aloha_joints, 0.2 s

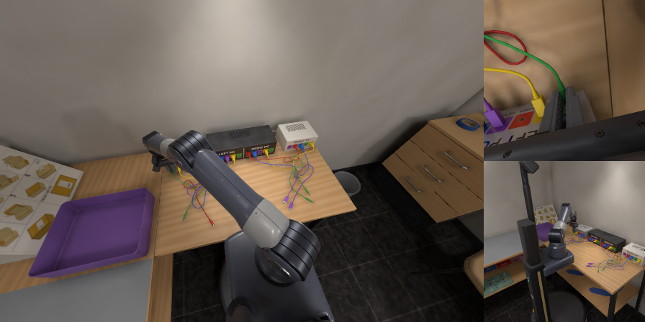R joints -39 75 37 0 68 34, 562 406 52, 0 -1 -100, -8 100 -1, 8. Torso joints 552. Base. Head -12 53. Camera 14 140 770, 59 -12 -80, -20 -98 0
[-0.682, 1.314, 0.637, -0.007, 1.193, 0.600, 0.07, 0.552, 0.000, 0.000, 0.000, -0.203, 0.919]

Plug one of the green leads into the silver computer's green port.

[-0.681, 1.309, 0.650, -0.013, 1.175, 0.607, 0.00, 0.552, 0.000, 0.000, 0.000, -0.203, 0.919]
